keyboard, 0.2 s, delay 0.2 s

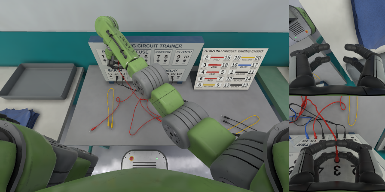R -154 533 513, 0 100 9, -100 0 -1, 0, tips 18 -8 130, 18 5 130, -18 10 131, -18 -10 132. L -640 614 154, 4 100 6, -89 1 45, 33, tips 19 25 131, 18 -24 131, -18 -24 131, -18 24 131. Base. Head 0 60. Camera 1590, 0 87 50, 100 0 0

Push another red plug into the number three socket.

R> r17 s29 e1 z19 ring 0 -1 1 L> x1
